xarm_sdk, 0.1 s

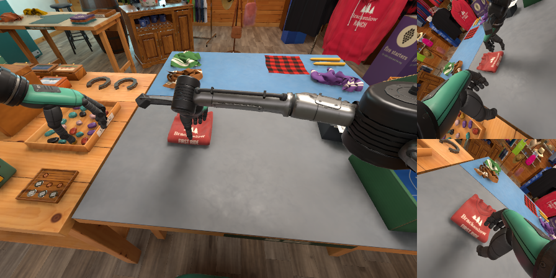R 542 109 113, 2 0 -100, 100 7 2, 53, tips 15 14 124, 21 81 126, 4 82 125, -13 82 122, -28 84 109. L 420 349 203, 0 0 -100, -76 65 0, 60, tips 15 -9 124, 21 -84 125, 4 -85 125, -13 -85 121, -28 -87 109. Base. Head 6 40. Camera 134 8 505, 68 7 -73, 10 -100 -1
right.set_servo_cartesian([542.5, 109.4, 113.1, 179.1, -0.1, 94.2])
right.set_gripper_position(467)
right.move_thumb(15.1, 13.8, 124.1)
right.move_index(20.8, 81.2, 125.6)
right.move_middle(4.2, 81.9, 125.2)
right.move_ring(-12.5, 82.2, 121.8)
right.move_little(-27.6, 83.9, 109.1)
left.set_servo_cartesian([420.5, 348.8, 202.7, -179.8, 0.2, -130.4])
left.set_gripper_position(533)
left.move_thumb(14.9, -9.4, 124.4)
left.move_index(21.1, -84.5, 125.5)
left.move_middle(3.9, -84.7, 125.2)
left.move_ring(-12.6, -84.6, 121.1)
left.move_little(-27.7, -87.3, 109.5)
base.move(0.0, 0.0, 0.0)
head.move(5.6, 40.2)

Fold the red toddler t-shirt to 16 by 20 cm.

right.set_servo_cartesian([551.9, 124.0, 94.3, 177.8, -0.1, 93.7])
right.set_gripper_position(475)
right.move_thumb(14.9, 13.1, 124.1)
right.move_index(20.9, 80.8, 125.6)
right.move_middle(4.2, 82.0, 125.1)
right.move_ring(-12.5, 82.0, 121.8)
right.move_little(-27.6, 83.5, 109.1)
left.set_servo_cartesian([420.4, 348.7, 202.8, -179.8, 0.1, -130.4])
left.set_gripper_position(534)
left.move_thumb(15.0, -9.2, 124.4)
left.move_index(21.0, -84.7, 125.5)
left.move_middle(3.9, -84.8, 125.2)
left.move_ring(-12.5, -84.8, 121.1)
left.move_little(-27.2, -86.7, 109.5)
base.move(0.0, 0.1, 0.0)
